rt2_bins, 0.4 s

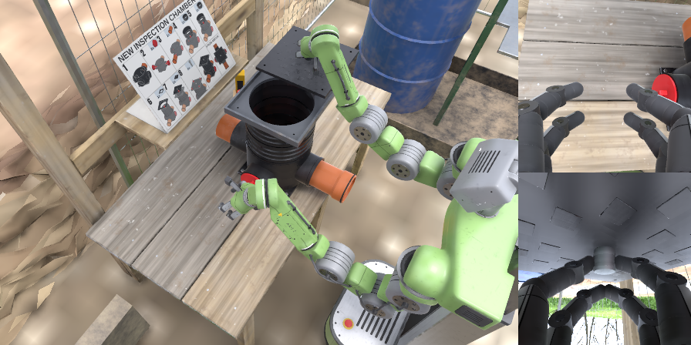R 705 -338 529, 44 -56 -70, 79 61 0, 16, tips 19 -16 145, 18 16 145, -18 4 146, -18 -4 145. L 663 200 310, 56 -8 -82, -3 -100 8, 45, tips 19 30 147, 18 -31 146, -18 -31 147, -18 31 147. Base. Camera 233 708 1474, 30 -46 -83, -84 -54 0

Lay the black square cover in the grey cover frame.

0 135 201 129 129 128 126 252 128 128 128 128 128 128 128 128 128 128 128 128 128 128 128 128 128 128 163 128 128 128 128 128 128 128 128 128 128 128 128 128 128 128
